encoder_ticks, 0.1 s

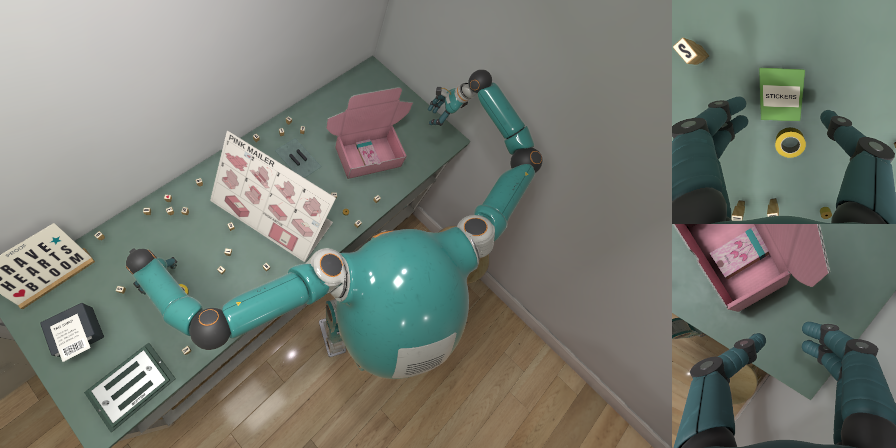R joints 94 81 -49 81 102 -88 49, 595 -340 1015, 23 27 -94, 91 -41 10, 40, tips 0 -29 145, 12 28 147, -12 28 146. L joints 112 134 -117 88 -73 61 -89, 256 712 861, 13 6 -99, 49 -87 1, 82, tips 0 50 146, 12 -49 147, -12 -49 147. Torso joints 410. Base. Camera -193 411 2133, 36 -22 -91, -27 -95 12
3115,2965,1491,2974,3203,1047,2602,40,0,-29,145,12,28,147,-12,28,146,3328,3577,715,3054,1218,2747,1032,82,0,50,146,12,-49,147,-12,-49,147,410,0,0,2048

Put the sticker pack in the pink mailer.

3116,2964,1491,2974,3203,1047,2602,41,0,-29,145,12,28,146,-12,28,147,3317,3586,719,3069,1202,2735,1046,83,0,51,145,12,-49,147,-12,-49,147,410,0,0,2048
